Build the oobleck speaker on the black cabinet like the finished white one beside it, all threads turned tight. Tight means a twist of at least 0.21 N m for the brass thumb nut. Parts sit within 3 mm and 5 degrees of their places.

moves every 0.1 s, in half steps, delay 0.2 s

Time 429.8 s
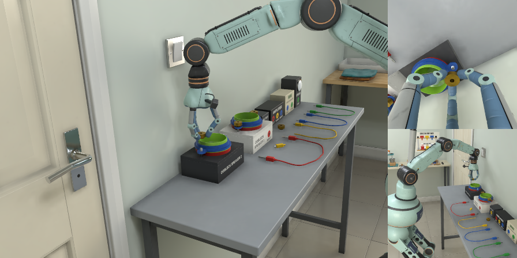C520 R500605538500600500400500505023t500480645i516510645m483510645e583518528

R497526500
R497532500
R499528498
R500522500
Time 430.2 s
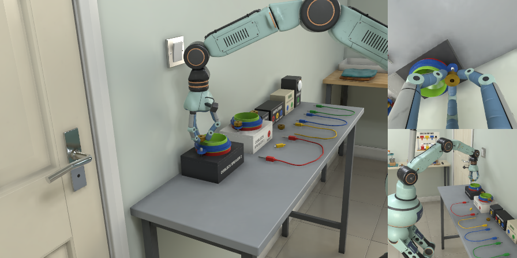C520 R500609538500600500400500505023t500480645i516510645m483510645e582520528

R500516500
R500514500
R500512500
hold
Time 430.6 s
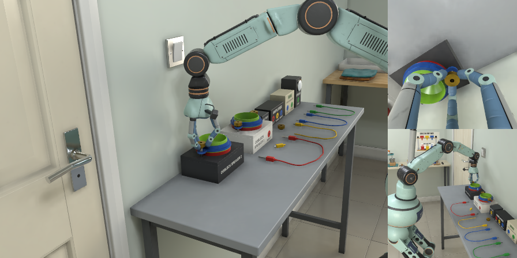C520 R499613538500600500400500505023t500480645i517510645m483510645e581521528

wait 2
Rt500507497i491494496m509495496
Rt500499500i499500500m501500500
R501498502t500498500i502501500m498501500
R500496500t500497500i502501500m497501500
R500492500
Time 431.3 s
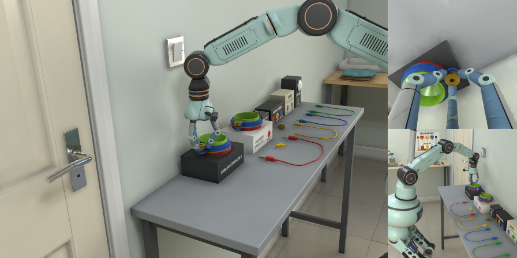C520 R499614538500600500400500505026t500479646i518510646m483511646e581521528

R498488501t500499500m499500500
R495480504
R489476509t500501500
R483482514500502500500t500499500i501501500m499501500
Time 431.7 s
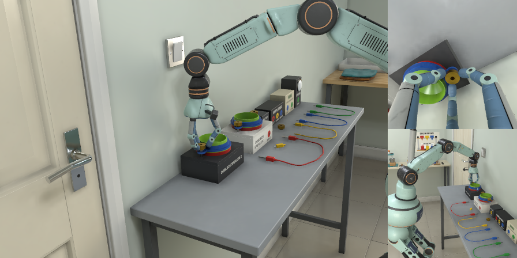C520 R499612538500600500400500505030t500477646i520511646m480511645e581521528

R480494517i502501500m498501501
R486498512500502500500t500498501i502502500
Rt500498501m498501501
hold
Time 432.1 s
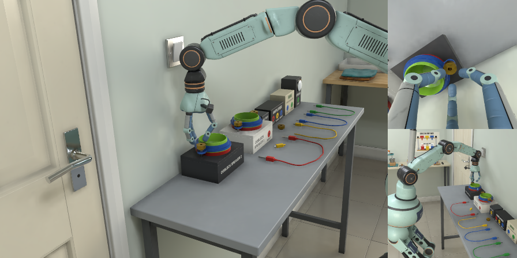C520 R496609541500600500400500506032t500476646i521512646m479512646e579525529

Ri501500500
Rt500506501i496497501m504498501
Rt500505502i491495497m510495496
Rt500505502i490495496
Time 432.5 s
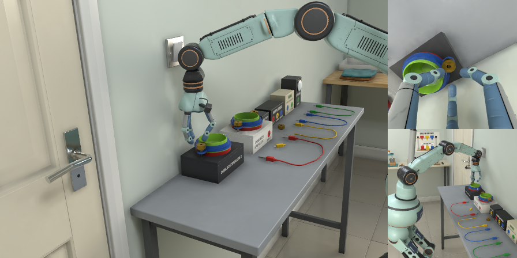C520 R496609541500600500400500506034t500475647i522512646m478512647e579525529

Rt500506501i490495495m509494495
Rt500507500i491495495m509494495
Rt500509499i491495495m509495495
Rt500509498i491495494m509495494
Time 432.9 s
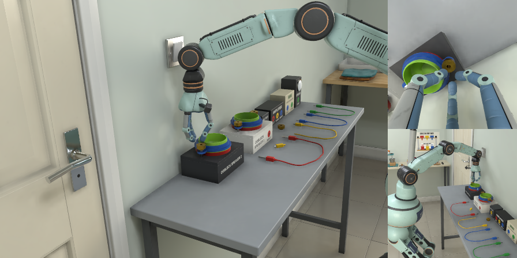C520 R496609541500600500400500506011t500483649i510506642m490506642e579525529

Ri492495494m509495494
Ri492495494m508496494
Ri492496494m508497494
Rm509497494
hold
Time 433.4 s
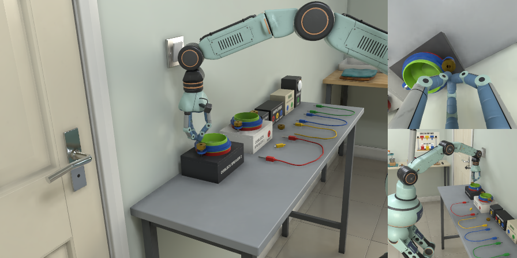C520 R496609541500600500400500506000t500490647i506501638m494501638e579525529

hold
R499512498
R502522499
R512516498
R523514496t500502500
R525512486m508497495
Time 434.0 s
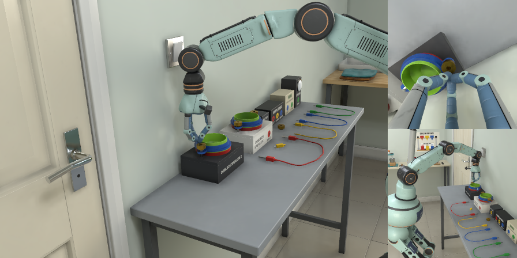C520 R496610541499600500400499506000t500492646i506502638m494502638e579524529

R520512475i492496495
R505512469t500499501
R490512469t500498501
R476514481
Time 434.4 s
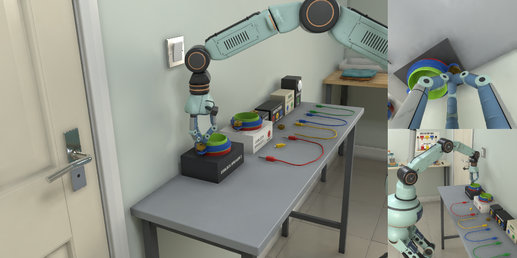C520 R500610538499600500400499506000t500492647i506503638m494502638e582520528

R471514493
R472514508t500501500
R478514521t500504499m509498495
R493514529t500507498i491497495m509498495
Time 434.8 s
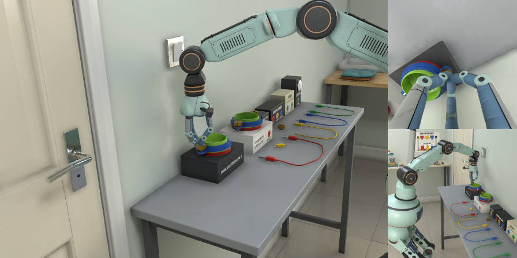C520 R495610536500600500400500506000t500489647i506501638m494501638e578525527

R509514529t500508498
R521514519t500508497
R528514508
R525514492t500505497m508496494
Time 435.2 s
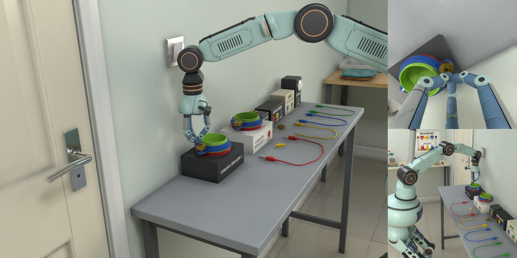C520 R496610540500600500400500506000t500494647i506503639m494503639e579524529

R519512479t500503497i492495494
R505512472t500500498
R490512469t500499499m508496495
R478512480t500499500
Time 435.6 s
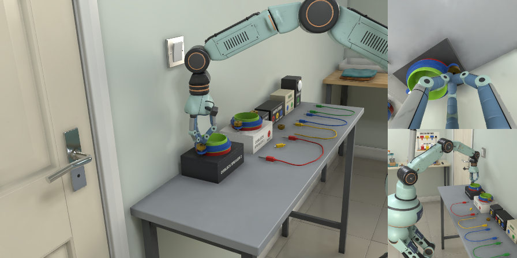C520 R500610538499600500400499506000t500493646i506503638m494502638e582520528

R471512493
R474512509
R481512521m508498495
R495512528
